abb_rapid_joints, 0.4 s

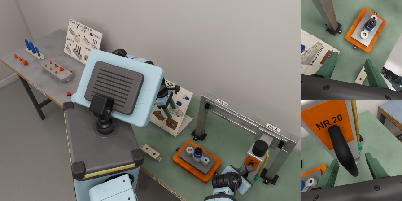R joints 105 64 -98 119 50 -50 -125, 541 -260 252, 75 21 -63, 28 -96 1, 60. L joints 110 59 -85 133 -91 76 36, 380 177 281, 32 -27 -91, -65 -76 0, 60. Torso joints 507. Base. Camera 13 -618 1248, 21 67 -71, 94 -33 -3
T_ROB_R: MoveAbsJ [105.2,64.1,-97.6,119.4,50.5,-50.0,-125.2], vmax, fine, tool0;
T_ROB_R: g_MoveTo 59.9;
T_ROB_L: MoveAbsJ [110.4,58.7,-84.7,132.9,-90.6,76.0,35.5], vmax, fine, tool0;
T_ROB_L: g_MoveTo 59.8;
Set_torso [507.5];
Set_base [0.0,0.0,0.0];

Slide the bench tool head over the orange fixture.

T_ROB_R: g_MoveTo 12.9;
Set_base [-0.1,0.0,0.0];
